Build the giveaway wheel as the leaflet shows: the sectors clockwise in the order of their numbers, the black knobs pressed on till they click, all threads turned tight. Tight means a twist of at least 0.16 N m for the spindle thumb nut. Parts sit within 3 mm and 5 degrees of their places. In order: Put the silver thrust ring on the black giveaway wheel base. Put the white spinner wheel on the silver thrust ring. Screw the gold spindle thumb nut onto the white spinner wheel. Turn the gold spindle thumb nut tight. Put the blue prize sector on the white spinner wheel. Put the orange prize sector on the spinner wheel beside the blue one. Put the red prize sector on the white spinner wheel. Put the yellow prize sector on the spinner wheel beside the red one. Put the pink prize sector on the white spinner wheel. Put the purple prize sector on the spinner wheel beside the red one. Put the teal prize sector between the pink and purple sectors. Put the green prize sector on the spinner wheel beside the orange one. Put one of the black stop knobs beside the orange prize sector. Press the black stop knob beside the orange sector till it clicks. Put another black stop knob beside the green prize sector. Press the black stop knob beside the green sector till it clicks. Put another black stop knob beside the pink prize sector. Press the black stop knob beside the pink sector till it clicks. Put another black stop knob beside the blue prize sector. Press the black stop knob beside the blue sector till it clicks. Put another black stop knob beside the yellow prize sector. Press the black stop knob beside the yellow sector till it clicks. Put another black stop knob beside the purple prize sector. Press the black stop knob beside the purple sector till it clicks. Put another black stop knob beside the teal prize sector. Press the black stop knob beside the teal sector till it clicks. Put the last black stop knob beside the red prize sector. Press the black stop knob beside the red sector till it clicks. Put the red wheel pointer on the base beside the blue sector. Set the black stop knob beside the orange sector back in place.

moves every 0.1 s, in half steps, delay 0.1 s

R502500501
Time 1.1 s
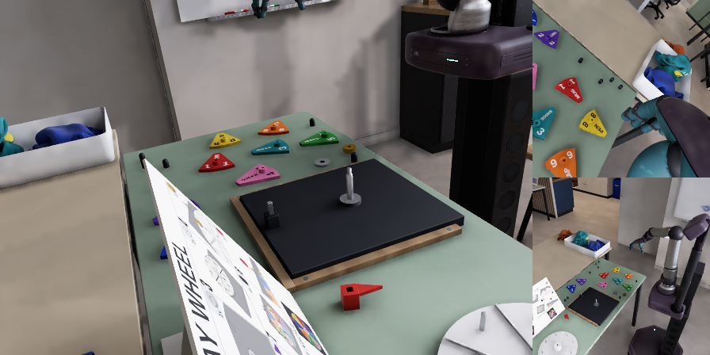C527 R506530552500600500409500458096t515488623i521606624m504606625r487607622l472604602e603440535

B504503498
B513511494
B525521489
B536530485
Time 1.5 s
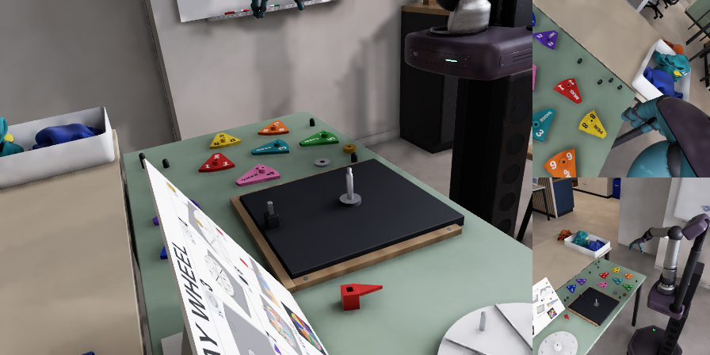C527 R504529549500600500408500460096t515488623i521606624m504606625r487607622l472604602e600440530

B542535482
B543536482
B539532483
B531525486
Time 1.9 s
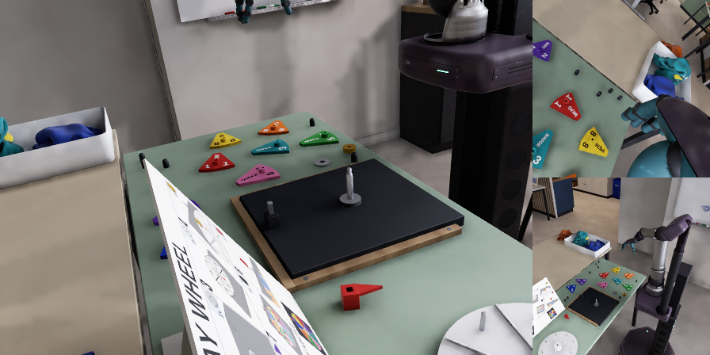C527 R494530533500600500407500465096t515488623i521606624m504606625r487607622l472604602e590440511

B520516491
hold
hold
hold
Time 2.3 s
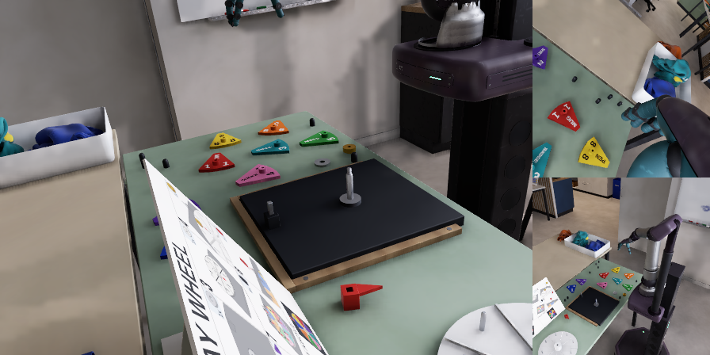C527 R491530530500600500406500466096t515488623i521606624m504606625r487607622l472604602e587440506

hold
hold
hold
hold
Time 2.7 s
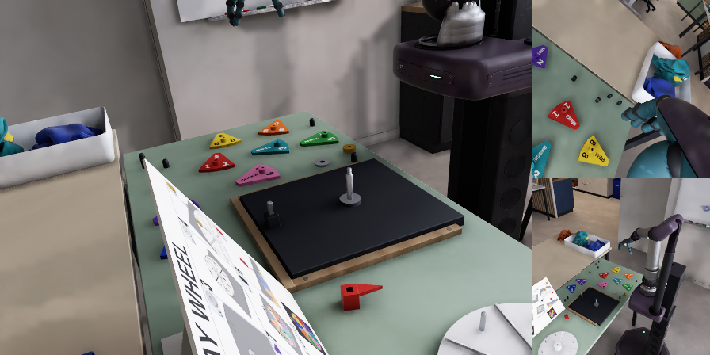C527 R491530530500600500406500466096t515488623i521606624m504606625r487607622l472604602e586440506

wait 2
Ri499500500m500490500r500497501
Ri497500500m500466493r500476499l501488505
Ri495500500m501445471r501442481l505457504
Ri495500500m502452457r502441455l507438480
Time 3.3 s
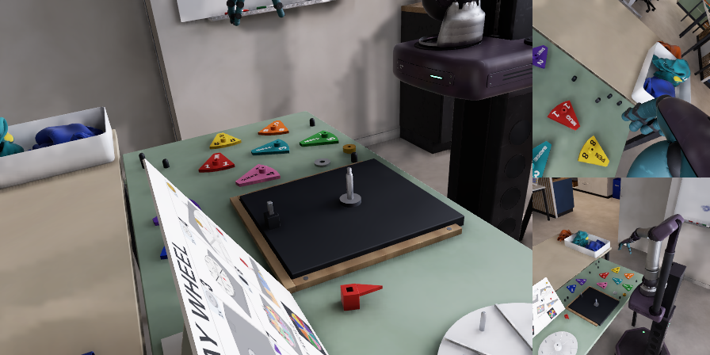C527 R491530530500600500406500466090t515488623i519606624m504581622r487589622l473596606e586440506

Rm501475462r503464451l505451456
Rm501493481l503480459
Rm501498493
Rm501500495l500501492
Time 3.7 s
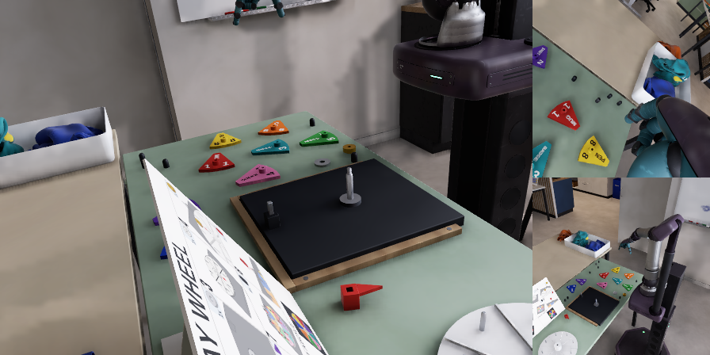C527 R491530530500600500406500466072t515488623i515605624m506544579r490540571l479538565e586440506

Rm500500496r500500498l500501497
Rr500501496l500500497
hold
Rr500500498l500500499
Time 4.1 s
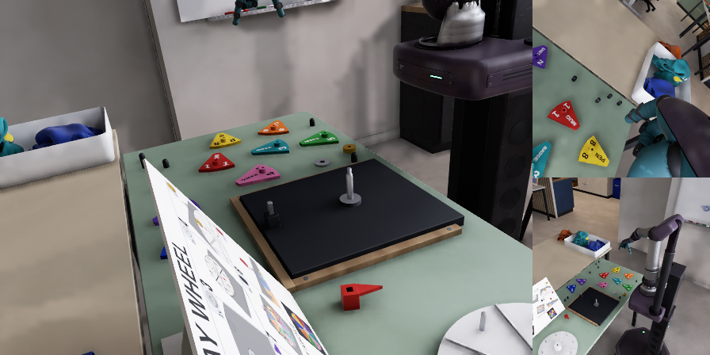C527 R491530530500600500406500466072t515488623i515605624m506544575r490540568l479539560e586440506

R502502499t500504501i500492501r500500499
R511522484496498499500t500512501i500483498
R522550467492494498500t500512501i500484496
R534582447489490495500t500511499i500485486
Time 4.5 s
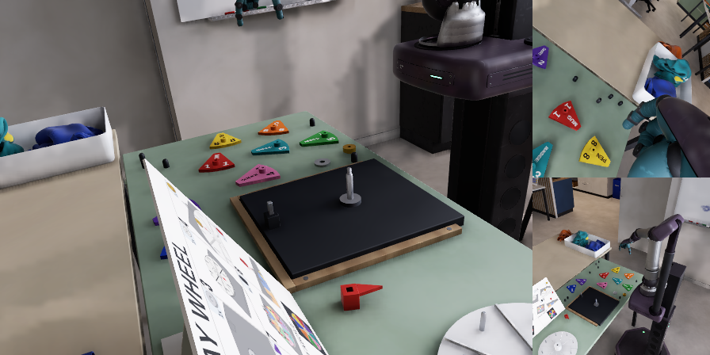C527 R493533528501600498406500465053t515498624i515589622m506544574r490540566l479539560e586440506

R542602433485488494500t500510493i501490487
R548612426483488493500t500512486i500496493
R551616423483488493500t501513488i500499500
R552618421483488493500t500513499i501489495m500500498r500500498l500500498
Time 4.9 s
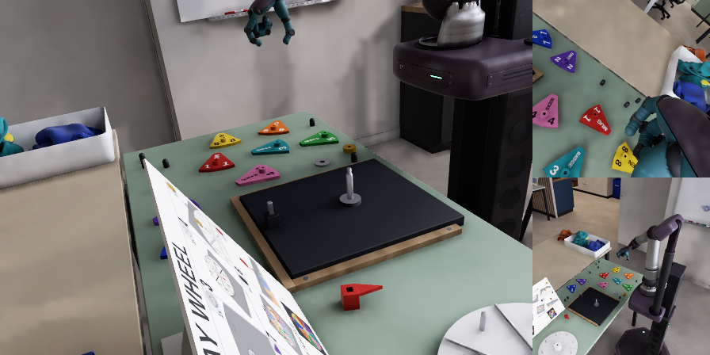C527 R500550516505599490409500459033t516513613i515580611m506544574r490540566l479539560e581441508

R552620421483488493500t500500499i501499496m500500499r499500500l501500500
R550620421483486493500t499499498i500501500r499500500
R549620422483486493500t500497494i499505500m500500501r500500501l500500501
R549620422484486491500t500499495
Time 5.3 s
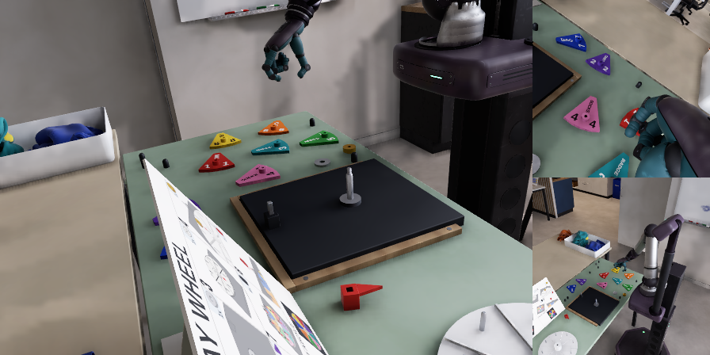C527 R508569503510598482412500452029t515516611i516577609m506544574r490540566l479539559e569445514

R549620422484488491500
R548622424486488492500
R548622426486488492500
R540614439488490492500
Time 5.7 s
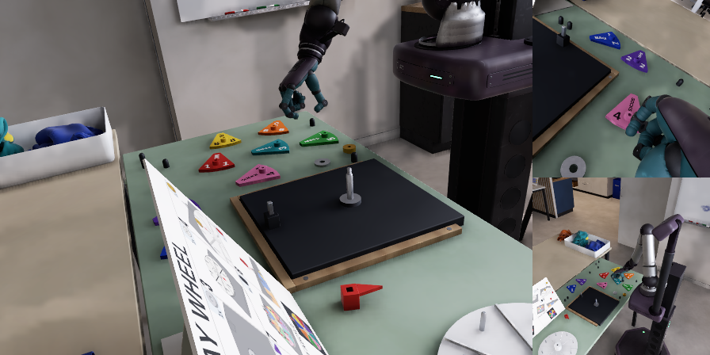C527 R516589490517595474416500446030t516515607i516578607m506544574r490540566l478539560e549456524

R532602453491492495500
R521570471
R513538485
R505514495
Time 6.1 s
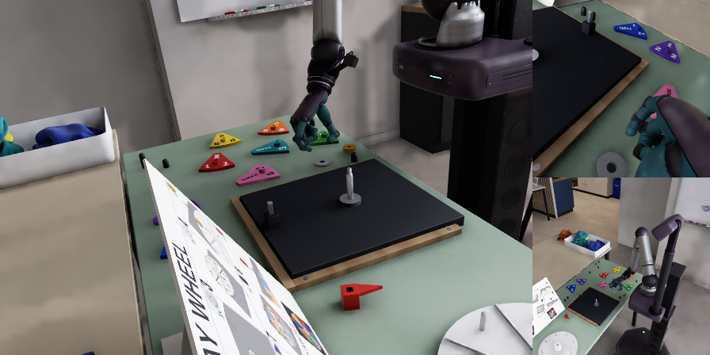C527 R520602484520594471418500443030t516515607i516578607m506544574r490540566l478539560e536468528

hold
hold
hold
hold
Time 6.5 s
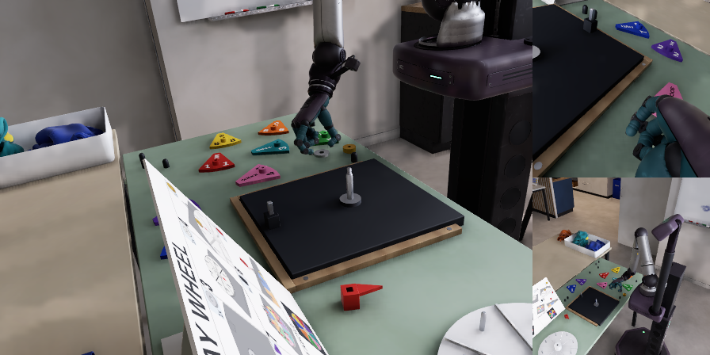C527 R520603484520594471418500443030t516515607i516578607m506544574r490540566l478539560e535469528

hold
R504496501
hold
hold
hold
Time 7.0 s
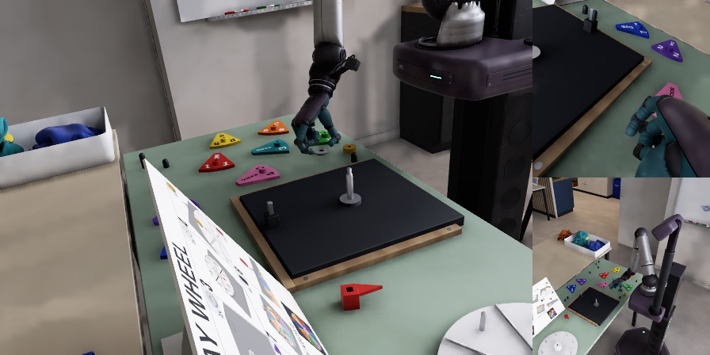C527 R520603484520594471418500443030t516515607i516578607m506544574r490540566l478539560e535469528

hold
R502470501
R501440502
R501408513500502500500
R499392527504506501500
